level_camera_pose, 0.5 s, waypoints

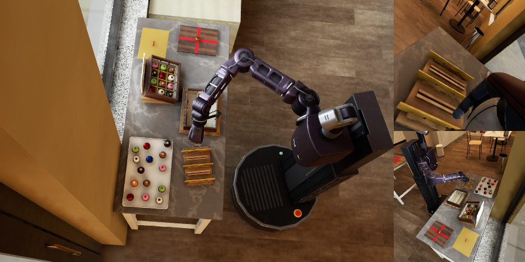R 141 1780 588, 0 100 0, -15 0 -99, 7, tips 12 26 104, 13 53 105, 5 36 62, -8 34 55, -18 32 50. Base. Camera 2683, 7 94 34, 100 -8 0
R535945397500600500485500401007t500500500i500500500m500500500r500500500l500500500 B500500500

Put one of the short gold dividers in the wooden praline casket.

R534953391500600500504500400006m500500499
